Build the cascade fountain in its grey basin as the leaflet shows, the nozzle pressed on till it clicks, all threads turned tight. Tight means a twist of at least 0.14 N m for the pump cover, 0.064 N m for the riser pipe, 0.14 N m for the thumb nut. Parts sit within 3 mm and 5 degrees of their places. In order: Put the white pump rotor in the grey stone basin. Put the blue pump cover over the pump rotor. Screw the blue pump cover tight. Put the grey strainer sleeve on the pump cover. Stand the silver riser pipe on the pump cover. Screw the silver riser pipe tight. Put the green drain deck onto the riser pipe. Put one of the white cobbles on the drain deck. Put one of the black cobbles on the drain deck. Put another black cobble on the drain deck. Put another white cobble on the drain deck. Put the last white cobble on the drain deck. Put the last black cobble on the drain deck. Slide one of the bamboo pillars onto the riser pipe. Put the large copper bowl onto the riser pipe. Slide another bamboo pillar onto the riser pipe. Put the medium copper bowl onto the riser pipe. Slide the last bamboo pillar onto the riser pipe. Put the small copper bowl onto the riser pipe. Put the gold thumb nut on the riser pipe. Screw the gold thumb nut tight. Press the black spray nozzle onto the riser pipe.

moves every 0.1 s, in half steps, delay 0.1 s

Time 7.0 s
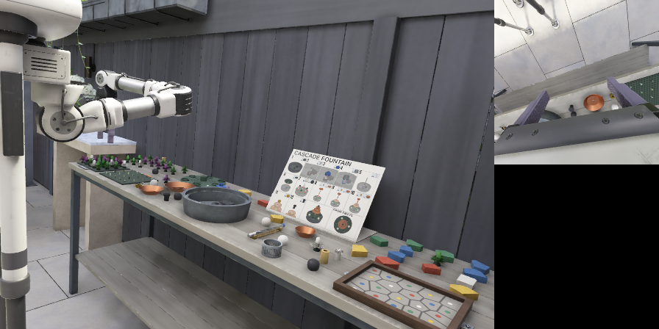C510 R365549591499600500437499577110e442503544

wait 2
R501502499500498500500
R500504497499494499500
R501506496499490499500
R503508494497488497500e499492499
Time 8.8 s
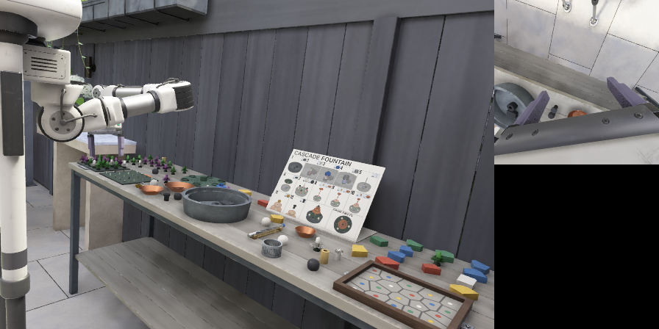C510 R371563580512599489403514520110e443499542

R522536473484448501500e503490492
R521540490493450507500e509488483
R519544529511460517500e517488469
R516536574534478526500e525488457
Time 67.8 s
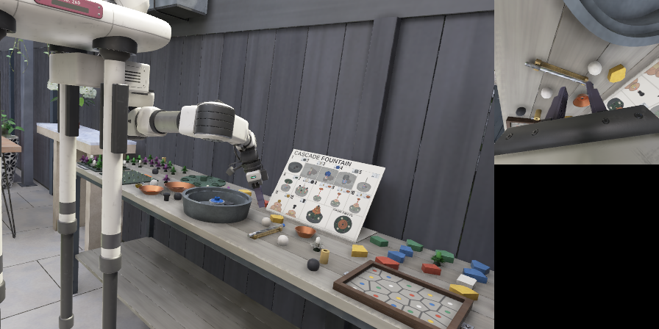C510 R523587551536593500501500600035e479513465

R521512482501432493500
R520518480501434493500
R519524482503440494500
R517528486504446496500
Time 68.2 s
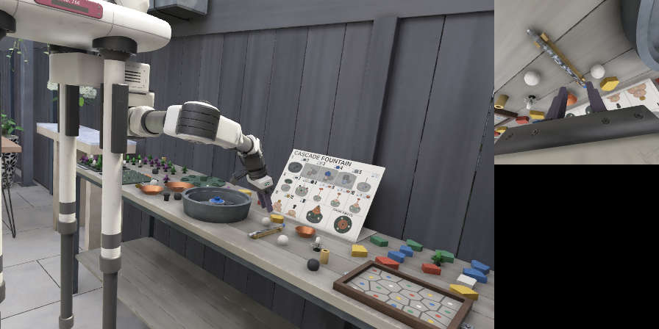C510 R528590547535592518454500589035e470513456

R511534492503460497500
R507536493500474497500
R503526497
R501510499500496500500
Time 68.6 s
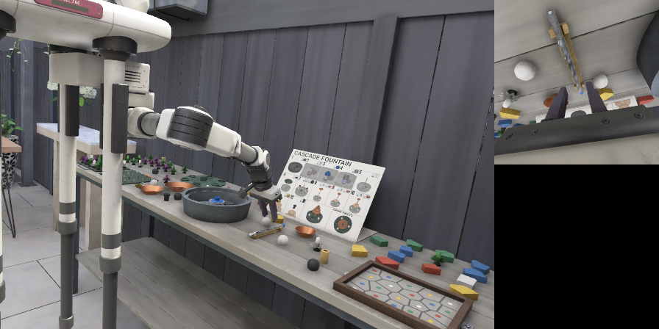C510 R530597545530591529430500571035e467517453

hold
hold
hold
R497512497
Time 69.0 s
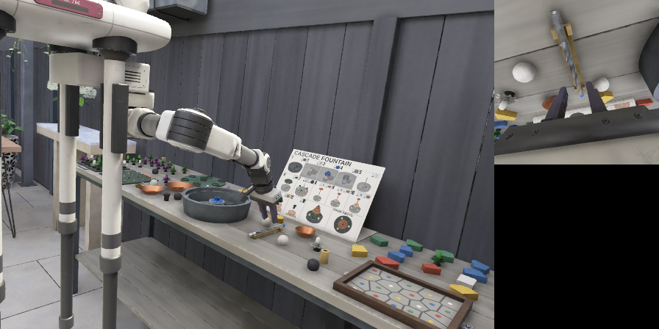C510 R531598544529591530428500570035e467518453

R496524496500498500500e497522497
R496532496
R497532497
R499530499
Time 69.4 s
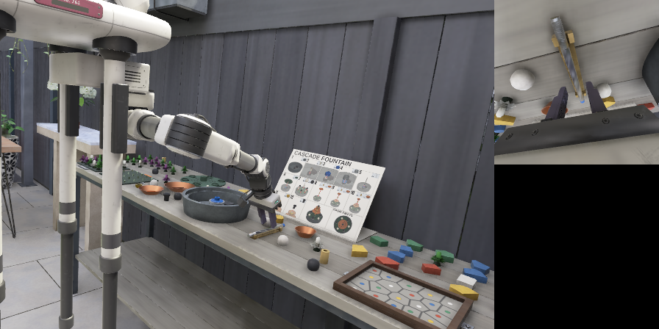C510 R530603544529591530428500569035e467521453

R497526500
R499516501
hold
hold
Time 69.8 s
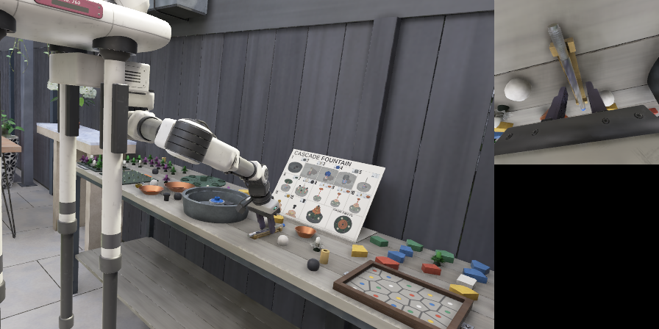C510 R530607544529591530428500569035e467524453

R500500497500500500465
hold
R500500500
hold
hold
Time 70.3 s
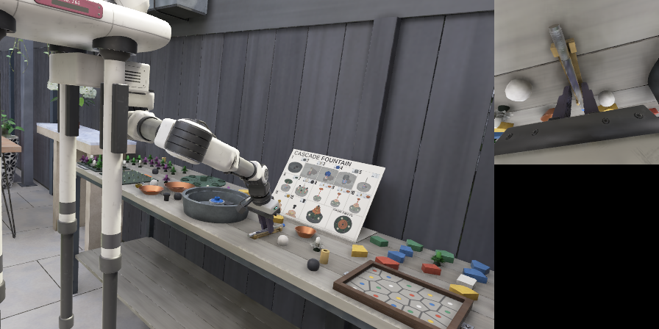C510 R530607543529591530428500569013e467524453

hold
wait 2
R500476500499502501500
R499450501496508504500
R493424507489520511500
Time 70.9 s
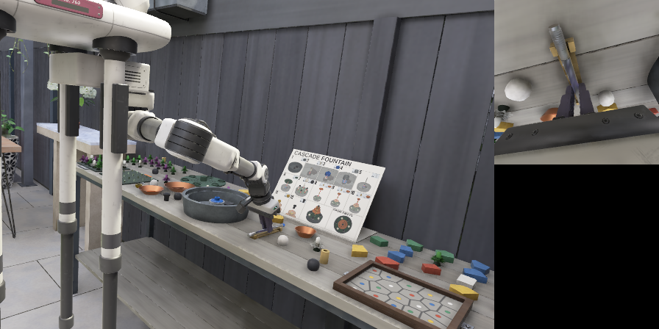C510 R530606544529591530428500569011e467523453

R491410511481532521500
R490408515477542531500
R487416518477548537500
R481424524481550538500
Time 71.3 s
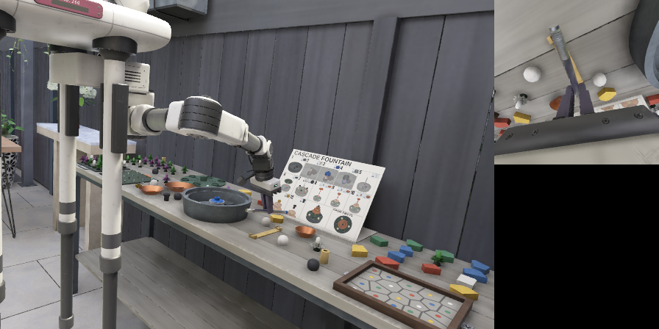C510 R528589545521597514444500583011e473508460

R474432528484552541500
R467446532488552542500
R461456538491550542500
R454468542495548544500
